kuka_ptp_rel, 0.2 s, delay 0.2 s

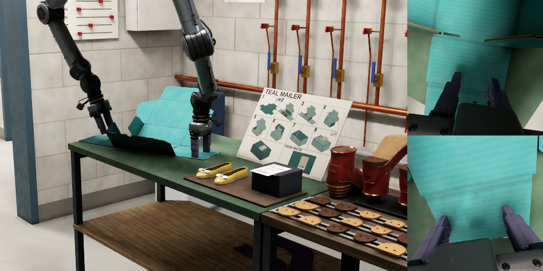R joints 3 26 -49 72 -30 -49 -31, 270 -194 815, 0 0 -100, 96 28 0, 82. L joints -1 54 -82 94 3 -22 10, 131 236 857, 18 -30 -94, -95 -29 -9, 43. Torso joints 728. Base. Camera -1323 -1802 1405, 69 69 -23, 71 -71 1

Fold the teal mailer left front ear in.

R: PTP_REL {A1 0.01, A2 -0.13, A3 -0.07, A4 -0.10, A5 0.09, A6 0.01, A7 -0.02}
L: PTP_REL {A1 1.24, A2 -4.36, A3 0.49, A4 -4.77, A5 -4.25, A6 -5.66, A7 1.54}
L: GRIP(82.7)
